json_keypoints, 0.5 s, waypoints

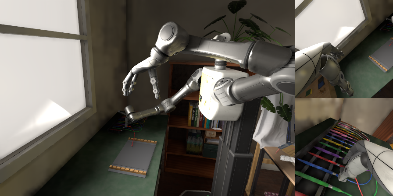R 668 -396 26, 25 -5 -97, -20 -98 0, 4, tips 17 36 122, 18 65 124, 7 47 78, -11 44 71. L 482 381 548, 0 0 -100, -94 34 0, 104, tips 9 10 133, 25 -112 135, 6 -113 135, -11 -113 131. Base. Camera 451 1007 718, 2 -96 -29, -100 -3 2
{"right": {"points": [637.6, -390.2, 142.3, 670.2, -384.8, 26.3, 665.5, -408.1, 26.4], "thumb": [17.3, 35.9, 122.2], "index": [18.4, 65.2, 124.1], "middle": [7.0, 46.6, 78.5], "ring": [-11.1, 43.5, 70.7]}, "left": {"points": [482.3, 380.6, 667.7, 424.1, 402.1, 547.8, 540.4, 360.0, 547.7], "thumb": [8.8, 10.0, 133.1], "index": [24.9, -112.4, 134.9], "middle": [6.5, -112.6, 135.3], "ring": [-11.3, -113.3, 131.3]}, "base": [0.0, 0.0, 0.000]}

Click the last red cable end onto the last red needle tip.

{"right": {"points": [619.6, -370.2, 172.1, 651.9, -359.6, 56.4, 651.1, -383.7, 56.5], "thumb": [17.1, 35.8, 122.1], "index": [18.3, 64.9, 124.0], "middle": [7.0, 46.7, 79.8], "ring": [-11.1, 43.3, 70.9]}, "left": {"points": [482.5, 380.5, 667.7, 424.2, 402.1, 547.8, 540.6, 360.0, 547.6]}, "base": [0.1, 0.0, 0.000]}
